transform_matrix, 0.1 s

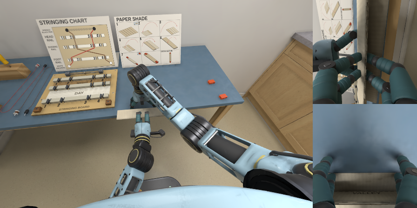R 504 8 873, 3 0 -100, -4 -100 0, 112, tips 19 -66 131, 19 66 131, -19 67 131, -19 -67 131. L 429 9 901, 95 -10 -29, -29 -1 -96, 0, tips 18 5 126, 19 -12 128, -19 -13 129, -19 1 129. Base. Camera 123 -9 1407, 58 -8 -81, -13 -99 0
right matrix: 0.999 -0.038 0.033 0.504 -0.038 -0.999 -0.001 0.008 0.033 0.000 -0.999 0.873; gripper: 0.112; thumb: 0.019 -0.066 0.131; index: 0.019 0.066 0.131; middle: -0.019 0.067 0.131; ring: -0.019 -0.067 0.131
left matrix: -0.090 -0.289 0.953 0.429 -0.995 -0.005 -0.095 0.009 0.033 -0.957 -0.288 0.901; gripper: 0.000; thumb: 0.018 0.005 0.126; index: 0.019 -0.012 0.128; middle: -0.019 -0.013 0.129; ring: -0.019 0.001 0.129
base: 0.000 0.000 0.000

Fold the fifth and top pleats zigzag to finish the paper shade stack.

right matrix: 0.999 -0.040 0.035 0.503 -0.039 -0.999 -0.008 0.007 0.035 0.006 -0.999 0.866; middle: -0.019 0.065 0.132; ring: -0.019 -0.059 0.133
left matrix: -0.091 -0.297 0.951 0.430 -0.995 -0.001 -0.095 0.009 0.029 -0.955 -0.295 0.899; thumb: 0.018 0.001 0.125; index: 0.019 0.002 0.121; middle: -0.019 0.003 0.121; ring: -0.019 -0.020 0.115
